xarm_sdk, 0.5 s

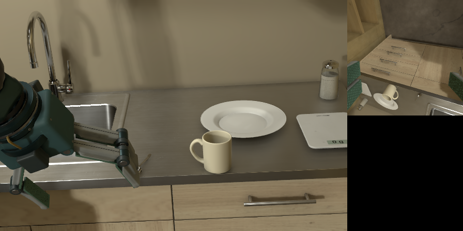R 319 -488 295, 53 6 -85, -63 70 -34, 157. Camera -93 -1155 784, 61 66 -43, 72 -70 -6
arm.set_servo_cartesian([319.5, -487.7, 294.8, -158.1, 23.9, -128.9])
arm.set_gripper_position(816)

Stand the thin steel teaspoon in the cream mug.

arm.set_servo_cartesian([319.3, -488.5, 294.8, -158.1, 23.9, -128.9])
arm.set_gripper_position(798)
